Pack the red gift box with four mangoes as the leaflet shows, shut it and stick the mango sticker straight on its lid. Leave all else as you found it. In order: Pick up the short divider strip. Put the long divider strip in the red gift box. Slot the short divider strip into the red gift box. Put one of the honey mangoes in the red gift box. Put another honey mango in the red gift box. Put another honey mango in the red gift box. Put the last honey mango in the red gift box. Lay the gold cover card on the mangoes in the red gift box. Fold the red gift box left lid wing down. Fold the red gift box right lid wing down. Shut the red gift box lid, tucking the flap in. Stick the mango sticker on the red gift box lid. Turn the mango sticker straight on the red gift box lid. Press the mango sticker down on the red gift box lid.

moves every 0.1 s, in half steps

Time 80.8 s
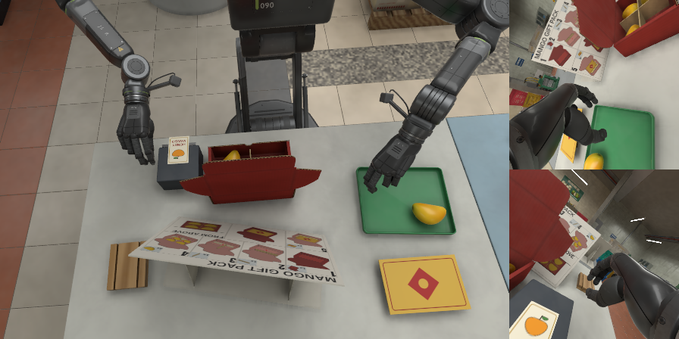C566 R426681340504582443506443418013t515533624i524561626m506560625r490541566l479539560e376618438 L579693325515596478576503565055t515488625i524419625m506418625r490460566l478461560e639645412

L601508444496470488500
L600508446494470489500
L596512451494472489500
L582516461495476492500
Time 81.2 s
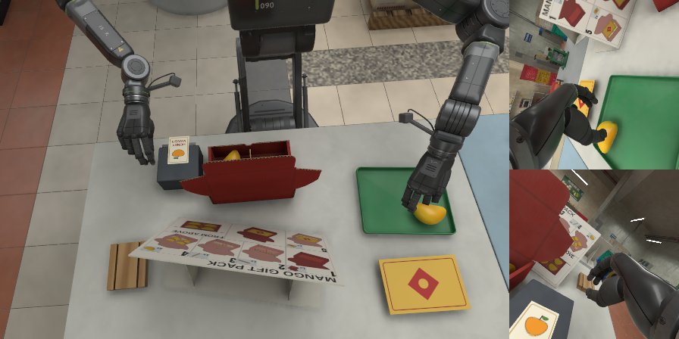C566 R426681340504582443506443418013t515533624i524561626m506561625r490541566l479539560e376618438 L601695314527594480561500579055t515488625i524419625m506418625r490460566l478461560e638645412

L563520471496482494500
L542520480496488494500
L523518490497494497500
L508514497
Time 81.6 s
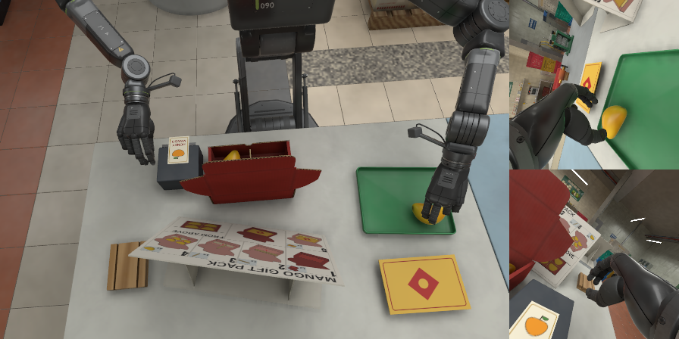C566 R426681340504582443506443418013t515533624i524561626m506561625r490541566l479539560e376618438 L611699310532593481553500585055t515488625i524419625m506418625r490460566l478461560e637646411

hold
hold
hold
hold
L502504501t500503500i500497500m500497500
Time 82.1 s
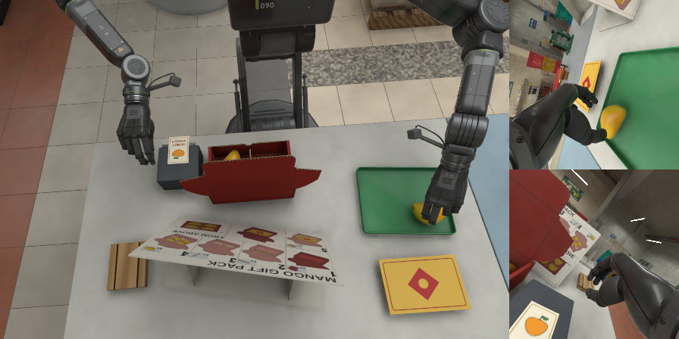C566 R426681340504582443506443418013t515533624i524561626m506560625r490541566l479539560e376618438 L611700310532593480553500585055t515488625i524419625m506418625r490460566l478461560e637647411

L502510501t500505500i500494500m500495500
L500518500i500495500m500495500
L499526502
L499532502500498500500
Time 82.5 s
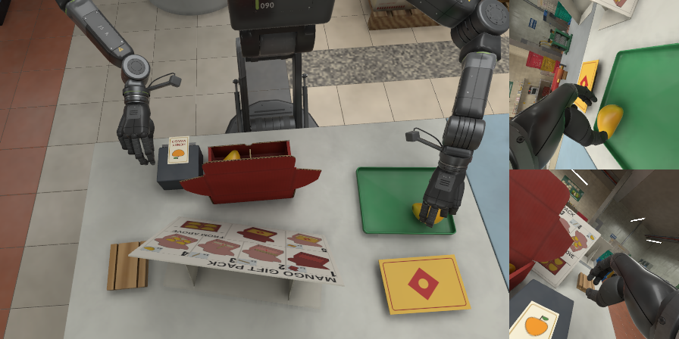C566 R426681340504582443506443418013t515533624i524561626m506561625r490541566l479539560e376618438 L611704310532593480553500585064t515493625i524413625m506413625r490460566l478461560e637648411

L502536501
L502532501e497506497
L500528500
L500518500
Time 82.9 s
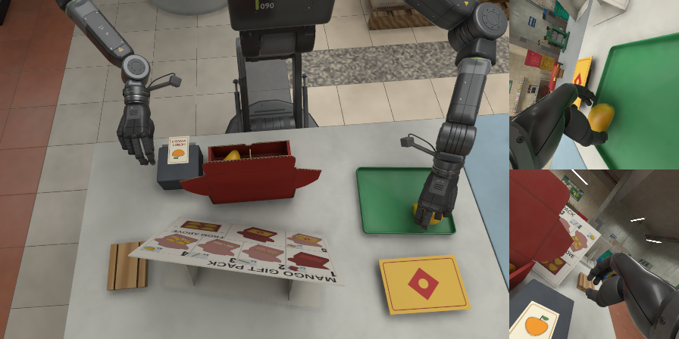C566 R426682340504582443506443418013t515533624i524561626m506561625r490541566l479539560e376618438 L611711310532593481552500585065t515493625i524413625m506413625r490460566l478461560e636650410

L500512500
hold
L500500500
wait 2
Lt500495500i500505500m500505500
